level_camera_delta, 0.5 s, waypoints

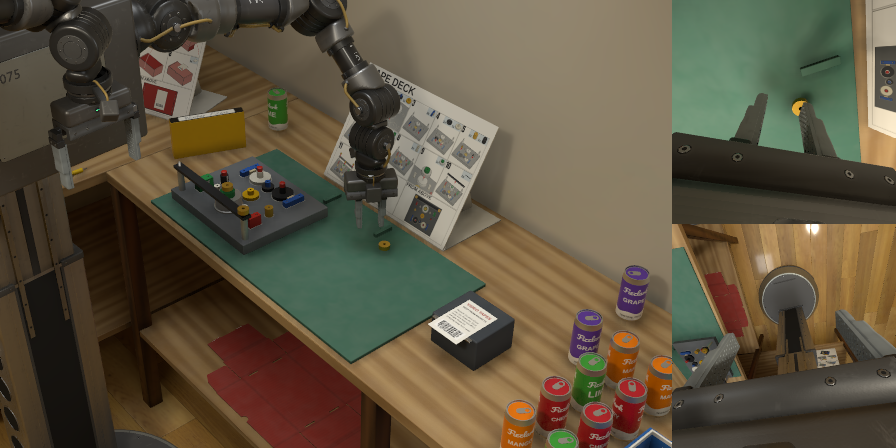R -361 801 1311, 0 100 0, -72 0 -70, 110. L 72 1261 1826, 0 100 -1, 99 0 14, 37. Base. Camera 1335, 0 57 82, 100 0 0

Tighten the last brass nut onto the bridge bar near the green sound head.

R500500500500500500500 L533528488501476500500 B500500500
